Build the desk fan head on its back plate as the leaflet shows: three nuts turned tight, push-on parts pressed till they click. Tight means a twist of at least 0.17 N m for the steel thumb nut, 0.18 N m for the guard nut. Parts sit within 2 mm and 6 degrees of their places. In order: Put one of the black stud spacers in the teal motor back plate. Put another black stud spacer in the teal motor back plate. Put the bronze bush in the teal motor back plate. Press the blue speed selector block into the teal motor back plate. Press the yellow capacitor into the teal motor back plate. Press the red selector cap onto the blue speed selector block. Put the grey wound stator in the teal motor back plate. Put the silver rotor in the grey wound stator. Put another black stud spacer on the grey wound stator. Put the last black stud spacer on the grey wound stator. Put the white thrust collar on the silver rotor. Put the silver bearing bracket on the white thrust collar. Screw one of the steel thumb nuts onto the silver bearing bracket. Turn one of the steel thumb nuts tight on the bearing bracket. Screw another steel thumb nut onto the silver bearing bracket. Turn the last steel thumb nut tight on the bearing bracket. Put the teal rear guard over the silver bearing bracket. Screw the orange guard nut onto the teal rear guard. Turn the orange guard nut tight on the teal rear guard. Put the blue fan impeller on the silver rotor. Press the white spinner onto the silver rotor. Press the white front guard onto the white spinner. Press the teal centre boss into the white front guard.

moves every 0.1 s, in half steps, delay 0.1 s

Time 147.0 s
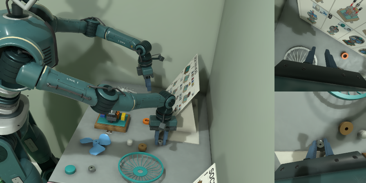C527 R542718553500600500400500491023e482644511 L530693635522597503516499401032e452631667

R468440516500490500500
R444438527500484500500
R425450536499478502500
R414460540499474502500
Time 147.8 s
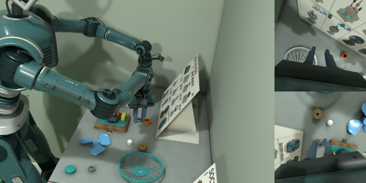C527 R514700566500600500407500464023e484642498 L530693635522597502516499401032e452631667

R410470545499474502500
R410472545500474500500e497506523
R414476543502474501500
R429490534500480503500
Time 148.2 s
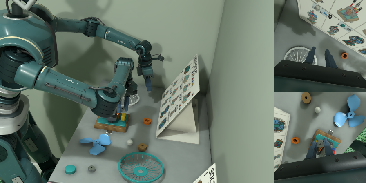C527 R496693575500600500415500447023e484642501 L530693635522597503516499401032e452631667

R450506522499486502500
R476510512500492500500
hold
R500500500
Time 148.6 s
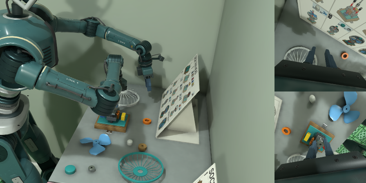C527 R487694580499600500420499440023e483643506 L530693635522597503516499401032e452631667

hold
R500500500
R500504500
R500510500
R500512500
R500512500
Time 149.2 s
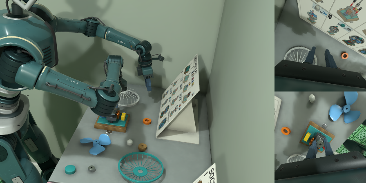C527 R487695580499600500420499440023e483643505 L530693635522597503516499401032e452631667

R500512500
R500512500
R500512500
R500512500
